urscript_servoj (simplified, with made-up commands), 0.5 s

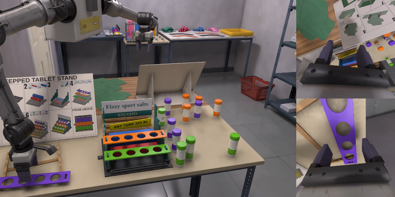R joints 22 89 -96 89 89 -16 -24, 141 -639 65, 0 0 -100, 43 -90 0, 77. L joints 58 50 -69 140 74 -103 -13, 329 188 349, 0 0 -100, 99 -13 0, 60. Torso joints 532. Base. Camera 752 -1194 695, -25 87 -42, 96 28 2
right: servoj([0.3812, 1.5479, -1.6749, 1.5502, 1.5555, -0.2758, -0.4271])
right: rq_move(46)
left: servoj([1.0098, 0.8750, -1.1966, 2.4474, 1.2847, -1.7904, -0.2228])
left: rq_move(93)
set_torso([0.532])
set_base([0.000, 0.000, 0.0000])

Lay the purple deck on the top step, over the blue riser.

right: servoj([0.3678, 1.4998, -1.6785, 1.5001, 1.5671, -0.2603, -0.4343])
right: rq_move(65)
set_base([0.000, 0.000, -0.0001])
